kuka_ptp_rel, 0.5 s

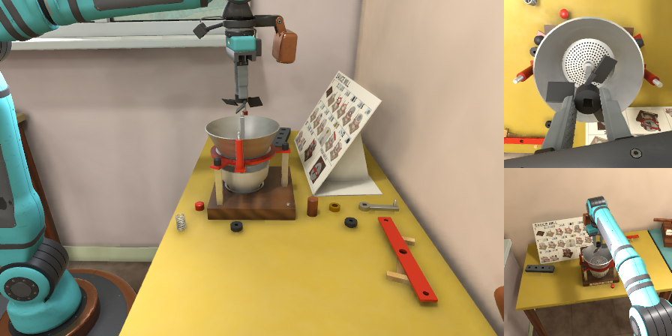R joints 49 -1 86 0 94 -5, 445 -440 278, 0 0 -100, 69 72 0, 28. Base. Camera -187 -900 455, 74 51 -43, 56 -83 -2

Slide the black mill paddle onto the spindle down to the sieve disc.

PTP_REL {A1 0.10, A2 -0.36, A3 3.52, A4 0.24, A5 -3.10, A6 -0.10}
GRIP(0.4)
